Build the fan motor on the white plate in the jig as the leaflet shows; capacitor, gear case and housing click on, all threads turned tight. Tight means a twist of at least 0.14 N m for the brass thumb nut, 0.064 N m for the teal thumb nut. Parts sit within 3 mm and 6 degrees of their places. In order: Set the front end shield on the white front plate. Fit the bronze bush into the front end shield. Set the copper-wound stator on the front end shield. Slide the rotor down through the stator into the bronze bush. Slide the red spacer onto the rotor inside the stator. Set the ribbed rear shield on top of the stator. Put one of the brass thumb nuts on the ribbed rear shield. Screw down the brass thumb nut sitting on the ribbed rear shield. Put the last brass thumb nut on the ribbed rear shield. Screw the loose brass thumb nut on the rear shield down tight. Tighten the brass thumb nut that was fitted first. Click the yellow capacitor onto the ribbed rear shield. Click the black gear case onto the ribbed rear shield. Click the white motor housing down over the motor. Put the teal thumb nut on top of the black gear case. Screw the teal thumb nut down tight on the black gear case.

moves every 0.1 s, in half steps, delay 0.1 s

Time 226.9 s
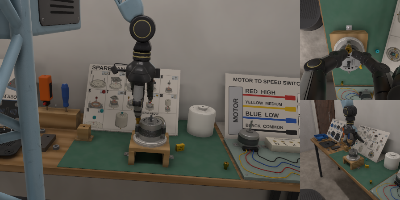C519 R499583463500600500493500600008t500483675i530625657m500514678r470623659e437417456

R498500501500416500500
R500500500498416501500
R499500498500416503500
R499500498501414502500
R502500499500414500500
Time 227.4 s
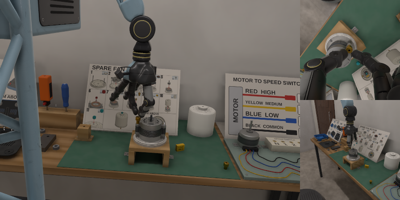C519 R498583463500600500425500566008t500483675i530625657m500514678r470623659e443413454

R499500498500414500500e531484491
R498500501500414500500
R499500498501412502500
R500500497500410503500
R502498499500410500500e545482486
